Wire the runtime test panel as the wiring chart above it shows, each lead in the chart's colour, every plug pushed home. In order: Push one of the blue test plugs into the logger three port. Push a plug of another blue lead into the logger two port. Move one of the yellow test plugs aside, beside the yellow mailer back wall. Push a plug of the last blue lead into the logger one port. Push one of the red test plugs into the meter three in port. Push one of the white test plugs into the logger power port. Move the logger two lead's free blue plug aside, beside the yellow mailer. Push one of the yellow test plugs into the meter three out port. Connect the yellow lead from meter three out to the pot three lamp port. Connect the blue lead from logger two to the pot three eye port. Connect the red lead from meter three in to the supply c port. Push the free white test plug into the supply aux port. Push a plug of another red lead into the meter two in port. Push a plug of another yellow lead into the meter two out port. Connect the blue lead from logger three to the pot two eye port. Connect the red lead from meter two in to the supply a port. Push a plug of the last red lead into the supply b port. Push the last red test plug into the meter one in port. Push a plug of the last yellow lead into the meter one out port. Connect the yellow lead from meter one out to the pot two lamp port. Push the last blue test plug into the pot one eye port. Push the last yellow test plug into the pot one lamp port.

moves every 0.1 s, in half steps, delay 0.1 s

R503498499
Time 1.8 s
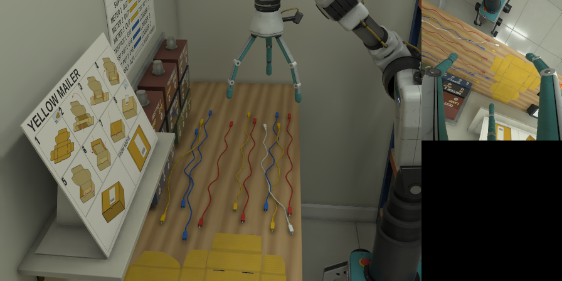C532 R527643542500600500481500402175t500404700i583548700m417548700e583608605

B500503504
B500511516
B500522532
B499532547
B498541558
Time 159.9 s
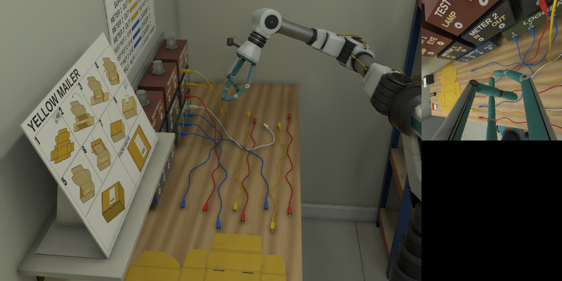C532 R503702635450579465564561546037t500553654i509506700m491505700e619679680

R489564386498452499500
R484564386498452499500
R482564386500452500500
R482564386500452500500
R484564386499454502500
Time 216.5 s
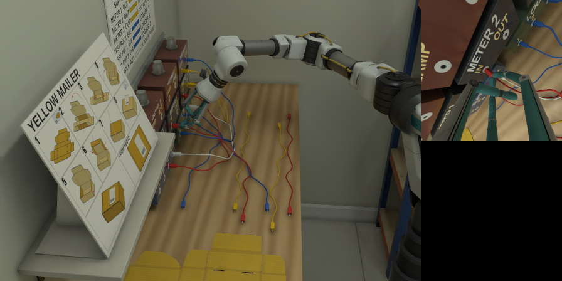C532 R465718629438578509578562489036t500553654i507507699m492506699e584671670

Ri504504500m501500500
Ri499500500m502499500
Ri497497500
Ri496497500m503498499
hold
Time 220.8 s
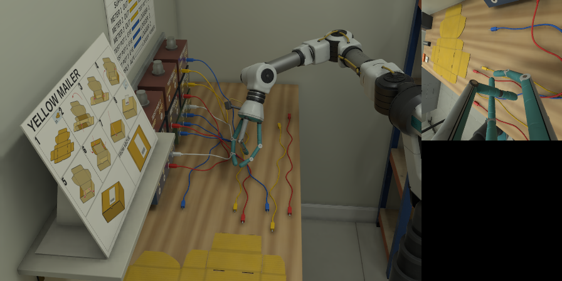C532 R513734586475579444532561572037t500553654i509506699m491505700e603673677

R513530445500454500500
R515530446500460500500
R514530448500466500500
R511520461500478500500
R508510475500486500500
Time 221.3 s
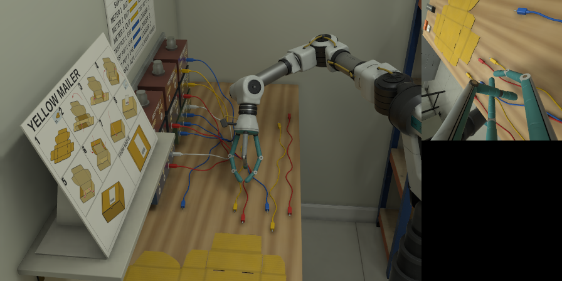C532 R516741575493579439509561578037t500553654i509506699m491505700e591675674

hold
R504500495
hold
hold
hold
R489516489500502500500
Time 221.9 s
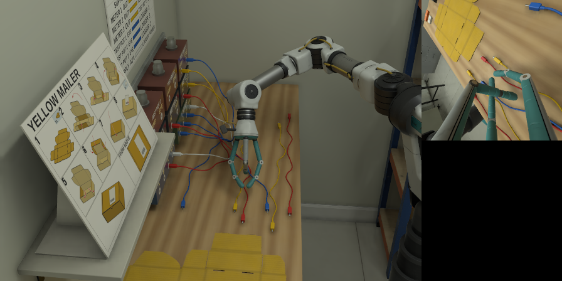C532 R517742573495579439506561579037t500553654i509506699m491505700e590676673

R474534479500504500500e470502488
R464550471500506500500
R462552472500506500500
R472552478
R485548488
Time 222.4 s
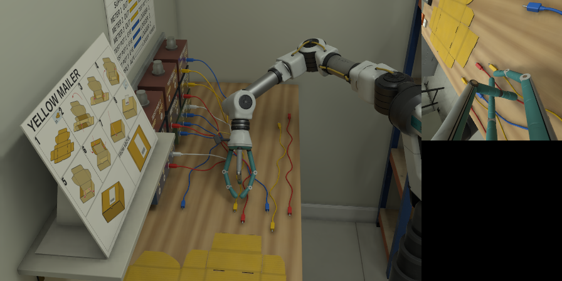C532 R510752568494579439508562578037t500553654i509506699m491505700e582677669

R494534493
R501518496499502502500
hold
Ri501503502m499504501
Ri502505503m499506501
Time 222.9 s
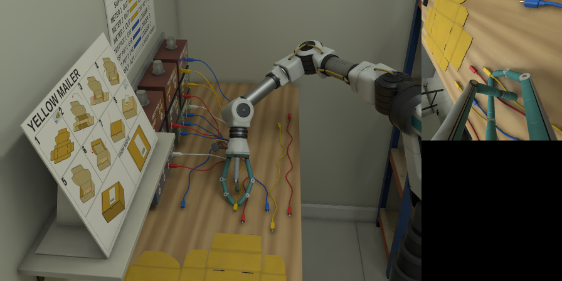C532 R509756568493578438509562578035t500553654i508503698m491503699e581678669

Ri504507504m499509502
R503504497i505509504m499511502
Ri507511504m499513502
Ri508511503m499513502
Ri485495494m519495493
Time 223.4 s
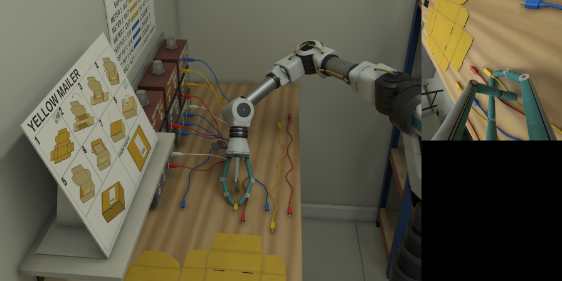C532 R509755567493578438509562578036t500553654i508505700m491506699e581678669

Ri484494493m520494492
Rm517494493
Ri486500496m514499496
Rm514501496
Ri486502496
hold
Ri487501496m513501496
hold
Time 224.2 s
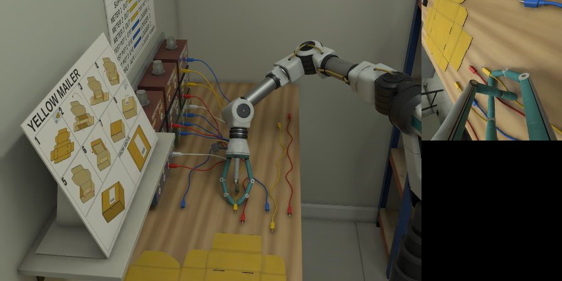C532 R509756568493578438509562578032t500553654i508501698m494502698e581678669

hold
R503478499
R504454500502502501500
R504424506502514501500
R506410517500526500500
R506414539500538500500
R506426560500544500500
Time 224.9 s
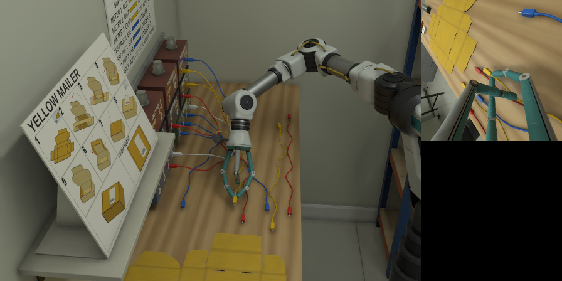C532 R509745570487579440516562577033t500553654i508503698m494504698e587675672

R506440578500548500500
R507452586500548500500
R506460590500550500500
R505464592501550498500
R503464591501550498500
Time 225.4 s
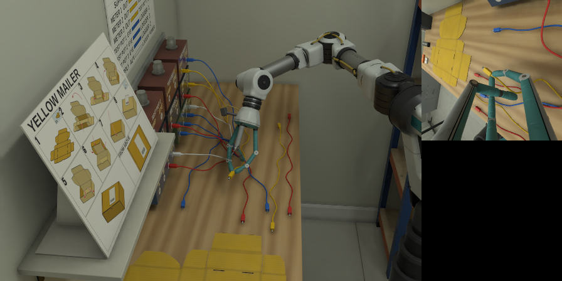C532 R508734587467579448541562567033t500553654i508503698m494504698e606673678

R503464591500548500500
R503466591500548500500e574496509
R506464590500550500500e572502509
R504464589500550500500
R504464589500550500500
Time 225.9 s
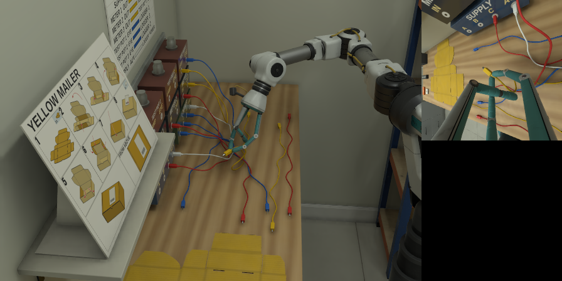C532 R508726610450578464564562545033t500553654i508503698m494504698e622672680

R503466591502548501500
R501466591503550499500
R500464588502550501500
R500464588500550500500
R496466588500550500500
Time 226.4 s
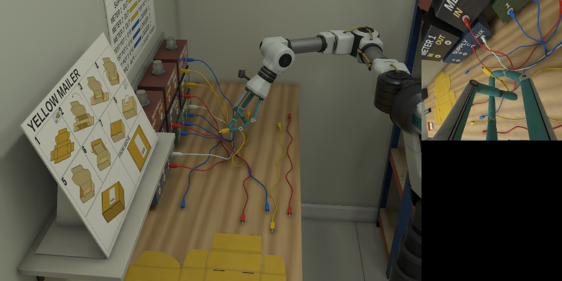C532 R507720629441579482575562522033t500553654i508503698m494504698e630670680

R487468587500550500500e501498498
R467476579503550499500e474498501
R443482568503548499500e440504500
R413494552502536501500
R391502537502524501500
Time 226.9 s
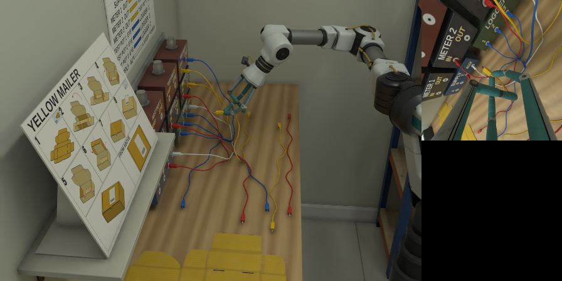C532 R500715647439579504579561494033t500553654i508503698m494504698e623670680

R387512525
R393514516
R425510510
R460502504
hold
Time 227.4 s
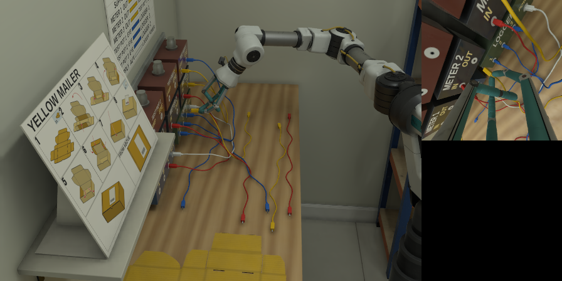C532 R479718653440579508578561489033t500553654i508503698m494504698e606670678

hold
hold
R503498499
hold
hold
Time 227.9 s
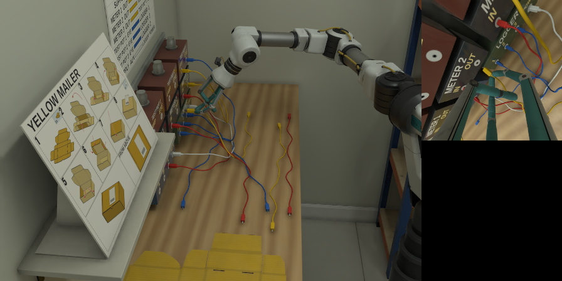C532 R478718653439579509578562489033t500553654i508503698m494504698e605670678

R485496500
R469496503
R463498501
R471502497
R480504496499500502500
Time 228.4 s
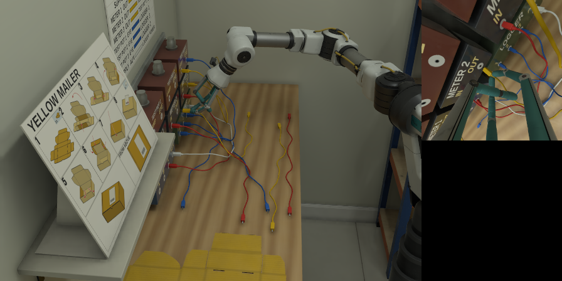C532 R472718653439579509578561489033t500553654i508503698m494504698e600671677

R484504496
R484498496
R486488499
hold
hold
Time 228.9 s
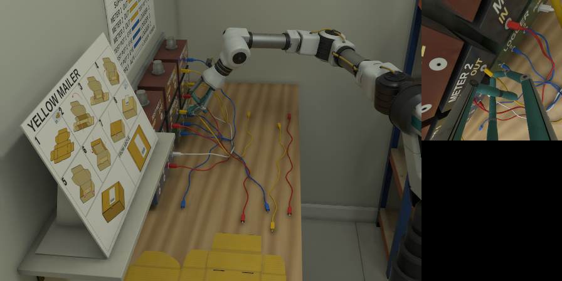C532 R469718653439579508578562489036t500553654i508507699m494508698e598671676

hold
hold
R493492497
R486488499
R477484499
R471484502
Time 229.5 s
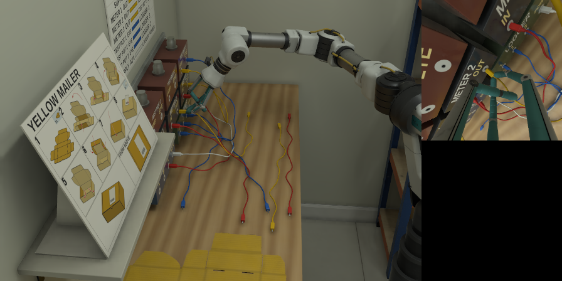C532 R468717653439579508578561489040t500553654i508511699m494511699e596671675

R469484503
R469486503
R476492501
R485498500
R505508498
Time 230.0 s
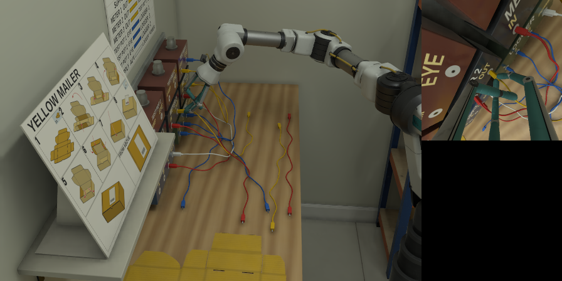C532 R466715654440580508579561489047t500553654i508517699m494517699e593671674

R521516495
R521516495
Ri487494496m513494496
Ri488500497m511500497
hold
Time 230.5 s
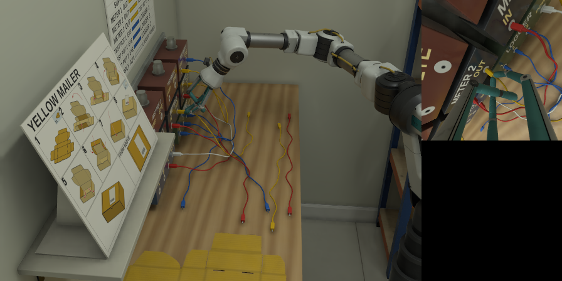C532 R468718653439579508578562489036t500553654i508508699m494508699e596671676

hold
Ri503495501m496502500
Ri505493501m495502500
Ri506491501m494503500
Ri504492500m497501500
Ri499499499m501499500
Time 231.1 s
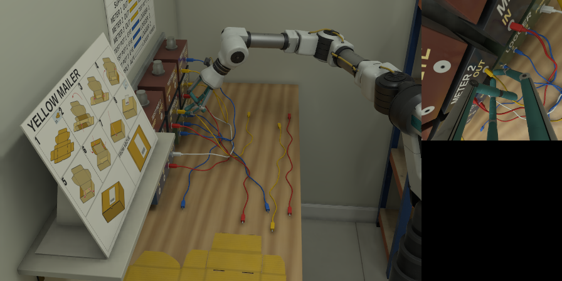C532 R468718653439579508578562489042t500553654i514499700m488511699e597671676

Ri496505499m503497500
Ri496506500m502496501
Ri496507500
Ri494508499
Ri493507499
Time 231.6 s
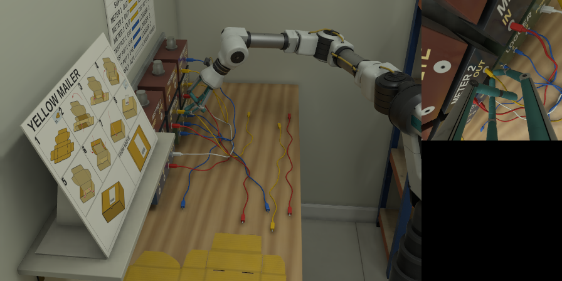C532 R468718653439578508578562489038t500553654i509508700m491507700e597671676

Ri495504499
Ri497499499
Ri499494499m501499499
Ri501490499m502499498
Ri502487499m503499498
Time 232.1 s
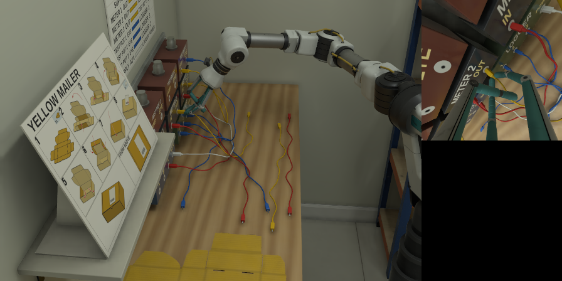C532 R468718653439579508578562489037t500553654i508507699m490506700e597671676

R505494498i503489499m503499498
R519484497500500500500m501500500
R537474493i499499499m500501501
R571470489i498507501m499501502
R603472484i498509501
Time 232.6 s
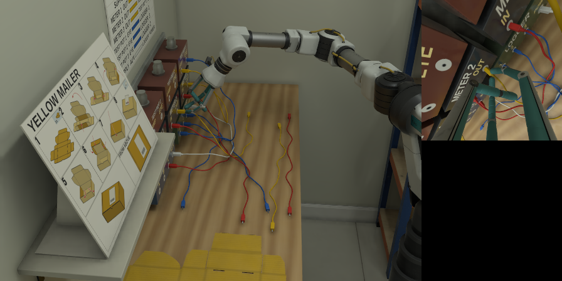C532 R473715652439579508578562489037t500553654i511499699m492506699e601670677

R605480483e585496518
R572488487m499499500e556500511
Ri500501500e522506504
hold
hold
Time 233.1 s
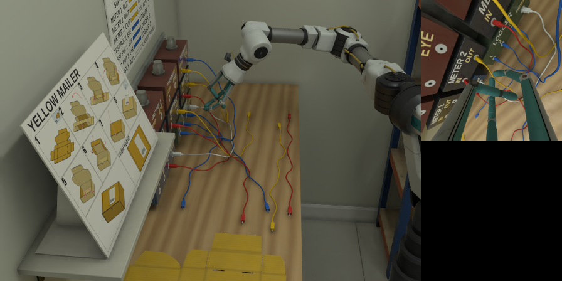C532 R486713650438578508578562489037t500553654i509505699m491505700e612670679

hold
R503496497
R512496496
R540494492500498500500
R570494485502492501500
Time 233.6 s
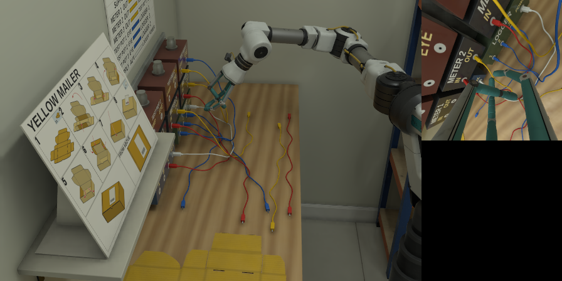C532 R488713650439579508578562489037t500553654i509505699m490505700e613670680

R589496470504478501500
R586502456506464500500
R563514437506456500500
R539524423506452500500e530504499
R517532412504452500500e502510501
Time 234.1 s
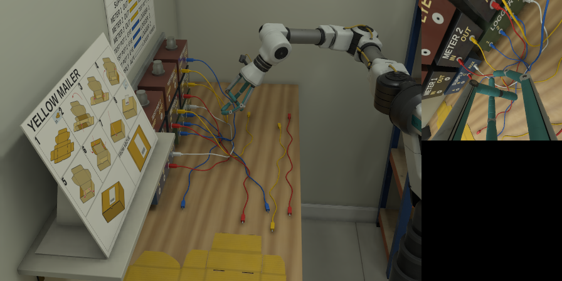C532 R503715640438578497577562510037t500553654i509505699m490505700e627669680

R504536407504452500500
R498534407506452500500
R498538407506452502500
R496538406506452502500
R496536406505452504500
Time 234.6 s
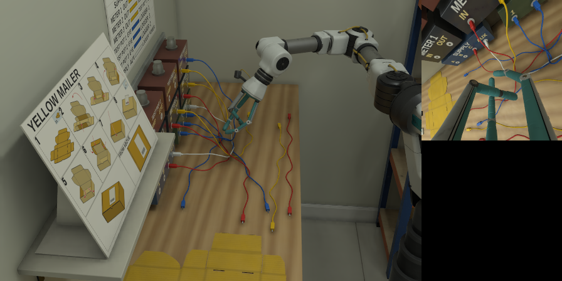C532 R503723620442578479569561539037t500553654i509505699m490505700e621670680

R496536406505452504500
R496536406505452504500
R496536406505452504500
R491536408505452504500
R478538414504452506500
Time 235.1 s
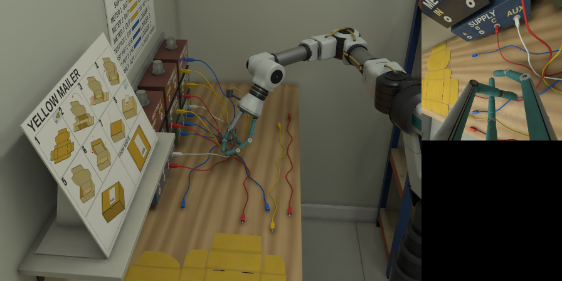C532 R502731599450578463549561562037t500553654i509505699m490505700e609671679

R458538426504452506500
R436536449504452506500
R417530472502452505500
R403526494502452507500
R401522506502454507500
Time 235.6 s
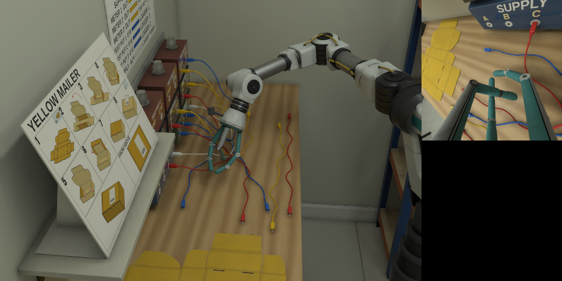C532 R486740589464578448520560577037t500553654i509505699m490505700e590674673

R403518512501460509500
R417514510502468507500
R443508508502480505500
R471502504500490504500
R491498501501496503500
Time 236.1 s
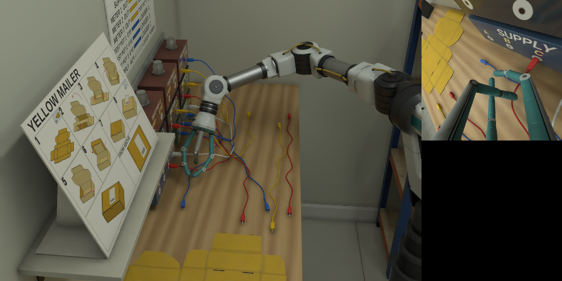C532 R473743590472577443503560580037t500553654i509505699m490505700e576678666

hold
hold
hold
hold
R493516467500498500500e476504484
R484534436500496500500e456510470
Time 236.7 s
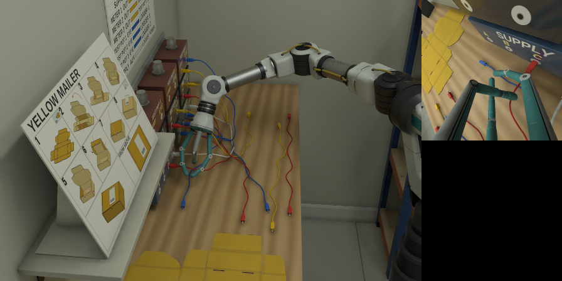C532 R472743590472577443502560580037t500553654i509505699m490505700e575678665

R475548409500494500500e441516458
R474550408
R484550431
R492546460
R500532483
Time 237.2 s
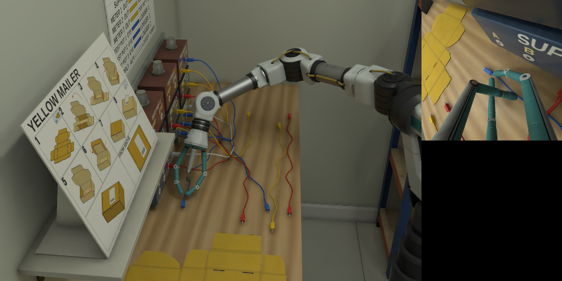C532 R468754574474577442500560580037t500553654i509505699m490505700e565681657

R500516494
Rm499502501
Rm497505502
R503504499500498500500i500501500m496509503
R503504499m494512504
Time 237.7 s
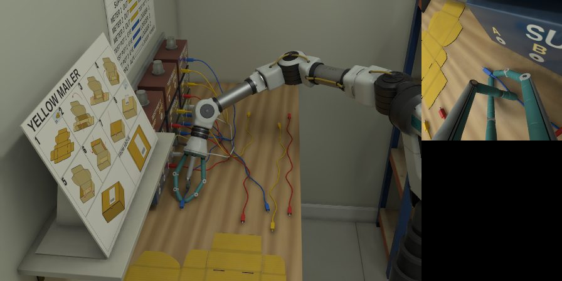C532 R468756573474577442500560580035t500553654i510505699m492502698e564682657

Ri499502501m493515505
Rm492517505
Ri484491493m508500497
Ri483489492m518494492
Ri483488492
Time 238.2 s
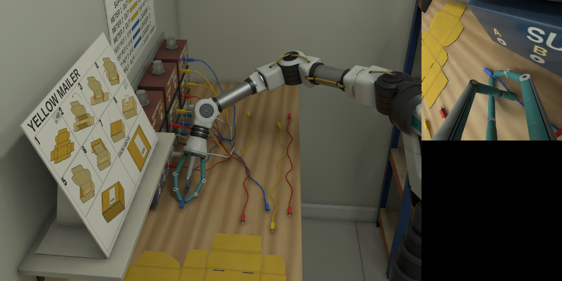C532 R468756573474577441500561580032t500553654i507502698m493500697e564683657

Ri482490492
Ri481494492m515500496
Rm515500495
hold
Rm515499494
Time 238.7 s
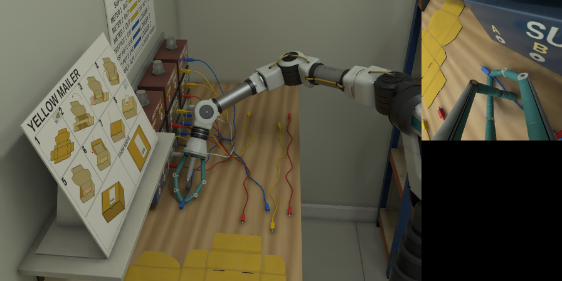C532 R468757573474577442500560580032t500553654i507499698m494498697e564683657

Ri482496492
hold
hold
R503474497
R508452497500502500500
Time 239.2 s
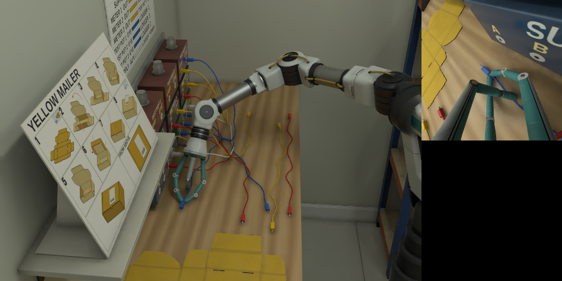C532 R468757573474577442500560580032t500553654i507499698m494497697e564682657

R535430492500512500500
R569424488499524497500
R605432485500536496500
R626444485498542493500
R633448496498544493500
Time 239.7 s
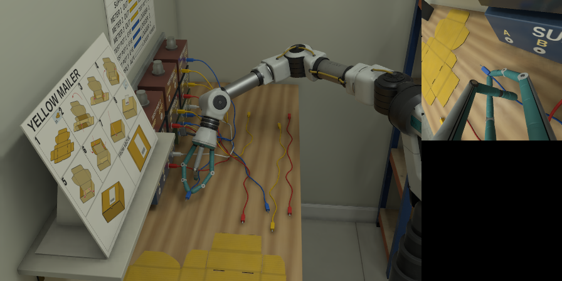C532 R479744572467577446512560579032t500553654i507499697m494497697e576676666

R624444518497546492500
R594432552496546494500
R559424579496546494500
R532420599497546492500
R519418606497546492500
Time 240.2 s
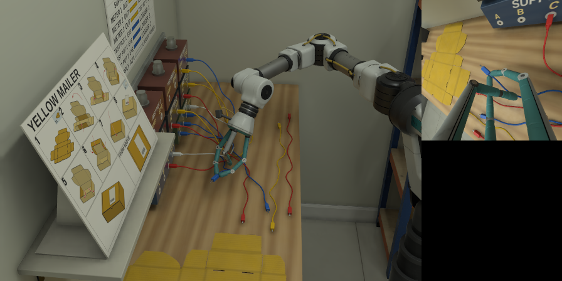C532 R498731581453577457539562568032t500553654i507499697m494497697e597673676

R514418608496546494500
R514418608495546496500e572506519
R515418609495546496500
R517418610495546496500
R515418611495546496500
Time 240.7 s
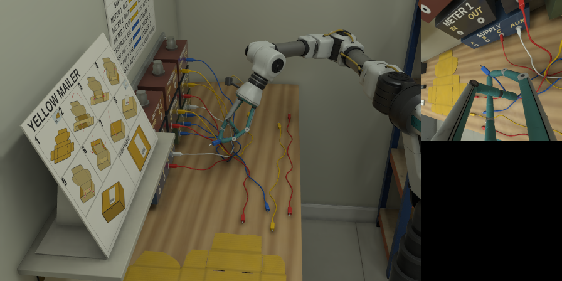C532 R500714606444578472562562549032t500553654i507499697m494497697e612673679

R508418611495546496500
R496418608495546496500
R486420608494548498500e500500500
R471424607494548498500e481502499
R461426605496548499500
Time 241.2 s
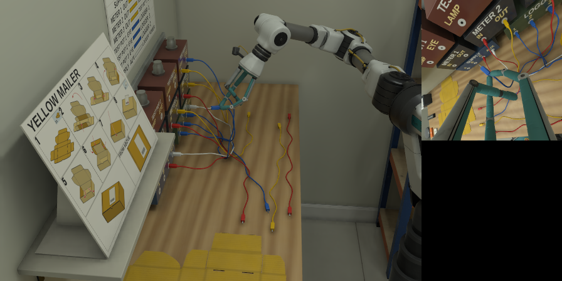C532 R499696633439579490576562519032t500553654i507499697m494497697e615673680

R444436600496546499500
R429450593496546500500
R418478567496540500500
R418502541497532501500
R437514518499522502500
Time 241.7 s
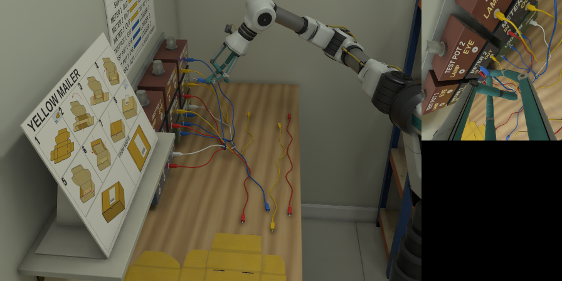C532 R484688652439579505579561493032t500553654i507499697m494497697e602670677

R463512507
hold
hold
hold
hold
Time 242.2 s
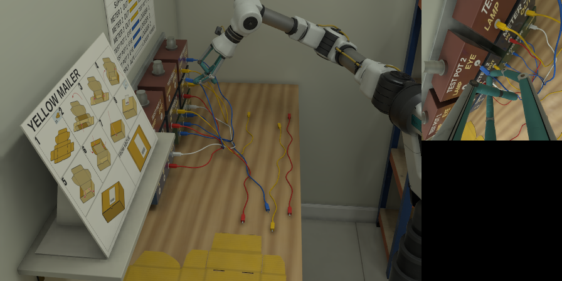C532 R479690653439579508578562489032t500553654i507499697m494497697e599669676

hold
R491510496
R479522494
R477526493
R485516494
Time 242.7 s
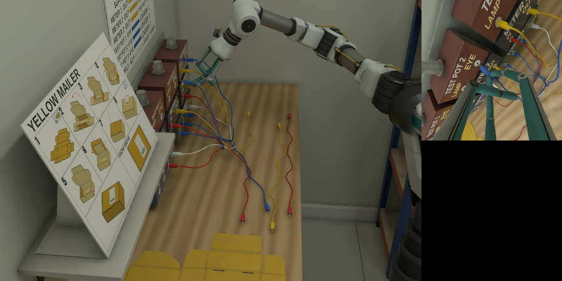C532 R476694653439579508578562489032t500553654i507499697m494497697e598669676

hold
hold
R503498497
hold
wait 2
R504496500
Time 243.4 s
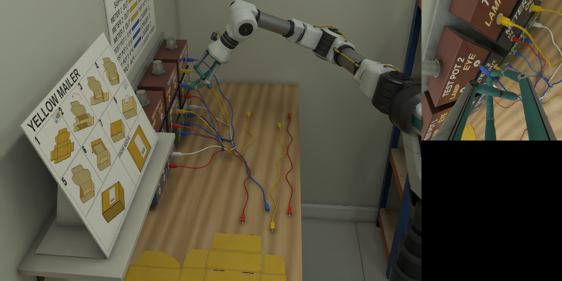C532 R475695652439579508578562489032t500553654i507499697m494497697e597669676

R504494501501500498500
R498498499
R490502498
R486506497
R484504498
R486496499
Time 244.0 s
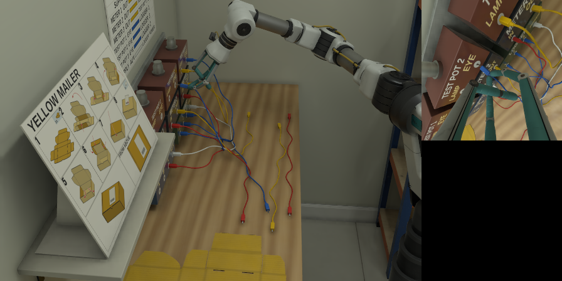C532 R473695653440579509578561489032t500553654i507499697m494497697e596669675

R485488500
R487482501
R489480502
hold
hold
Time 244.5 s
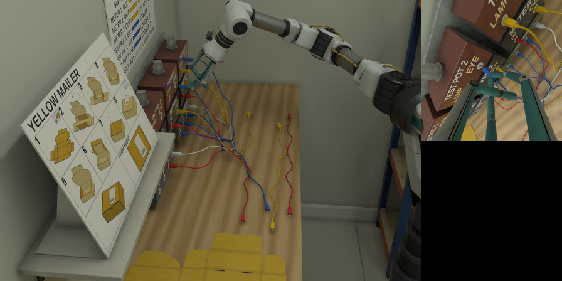C532 R471694653440580508579561489033t500553654i505505698m492503697e593668674

hold
hold
hold
hold
hold
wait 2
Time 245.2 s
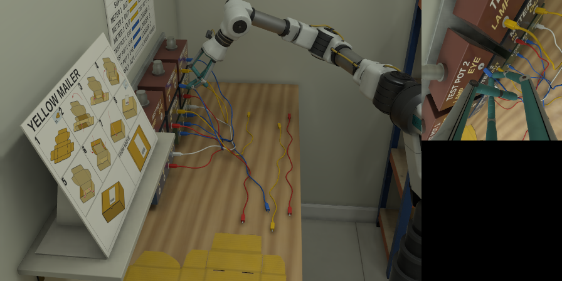C532 R471693653440580508579560489034t500553654i505506698m492504698e593668674

hold
hold
hold
hold
hold
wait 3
